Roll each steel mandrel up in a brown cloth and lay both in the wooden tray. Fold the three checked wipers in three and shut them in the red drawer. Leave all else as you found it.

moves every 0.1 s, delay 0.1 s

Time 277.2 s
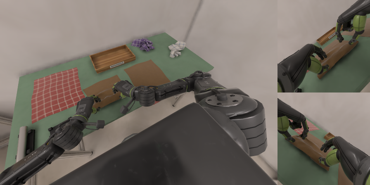C557 R468617321461590518436459565024t515527625i524565626m506566625r490540566l478539560e574592325 L442619307507590544518542411024t515474624i524435626m506434625r490460566l478461560e383596215 E472558

R499501500t500499501i500501501 L501502501502500498500t500495499i500502499m500502499l500500499
R500501500500500501500r500500501 L500502501t500500501i500499500m500499500r500500501l500500501
R500501500500501501500 L501500500501500499500
hold
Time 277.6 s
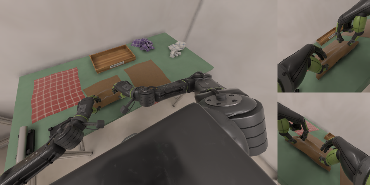C557 R467618322458589518438458566022t515529625i524565626m506565625r490540566l479539560e575593324 L442620308509589545519543412020t515471624i524436625m506436625r490460566l479461560e383597214 E472558

R500499499 L500499499
Lt500500499l500500499
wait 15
R500503500 L500500501
R499506501499500500500 L499502503499499500500
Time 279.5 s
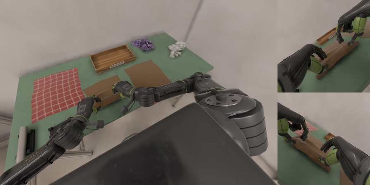C557 R467618322458589518438458566022t515528625i524565626m506565625r490540566l479539560e575593323 L442620308510589546519543412021t515472624i524435625m506435625r490460567l478461559e383597214 E472558

R499507502 L499503504
R499508503499500500500 L499504504499500499500
R499509503499500499500 L499506503499500499500
R499510502499500499500 L499507502499499499500
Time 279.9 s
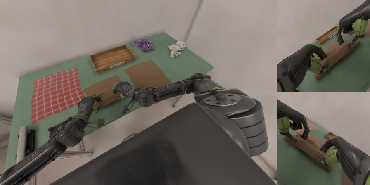C557 R466621323458589516438459567022t515528625i524565626m506565625r490540566l479539560e575594323 L441622310510589544520542411021t515472624i524435625m506435625r490460567l478461559e384597215 E472558

R499510500 L499507501
R500509499499500500500e500500500 L500507500499500500500e500500501
R501508499 L501508499e500500501
R501506500 L501507499e501501499
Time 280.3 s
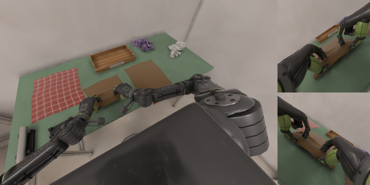C557 R466626323459590515438460568022t515528625i524565626m506565625r490540566l479539560e575595322 L441625311510590543521540411021t515472624i524435625m506435625r490460567l478461559e384598215 E472558

R501506499 L501506498m500501500
Lt500498500r500500499
Rm500496500 Lt500493499i499503500m500505499r500500497l501500498
Rm500495499 Lt501491498i499505499m499506498
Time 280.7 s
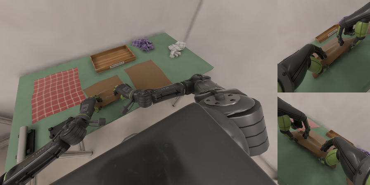C557 R466627324458589516438459567024t515528625i524565626m506569626r490540566l479539560e575595322 L441627311510589544521541411023t515471624i524434625m507432625r490460566l478461559e384598215 E472558

Lr500500497l501499497
Rm500495499 Lt500498499r500500497
Rm500495499 Lt500501501i500502500m500503500r500500497l500500498
Rm500494499 Lt499503501m500502500r500500497l500500498
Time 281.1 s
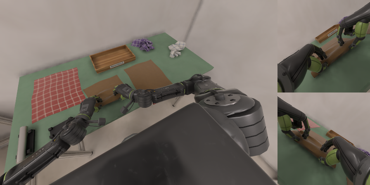C557 R465627324458589515438459567023t515528625i524565626m506568625r490540566l479539560e575595322 L441627311510589544521541411012t516463622i523436625m506434624r490460563l479460556e384598215 E472558

Lt499504501i500501500r500499498
hold
R501503499 Lr500499501l500500501
Rm499494500 Lt500502501m500502500r500499502l500500502
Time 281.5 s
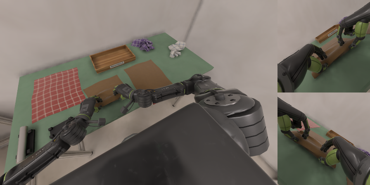C557 R465627324458589516438459567023t515528625i524565626m507567625r490540566l479539560e575595322 L441627311510589544521541411017t515467623i524436625m506434625r490460560l479460554e384598215 E472558

Rm499494500 Li500501500r500500502l500500502
Rm499494499 Lr500500502l500500502
Lt500501500m500502500r500500502
Ll501500502
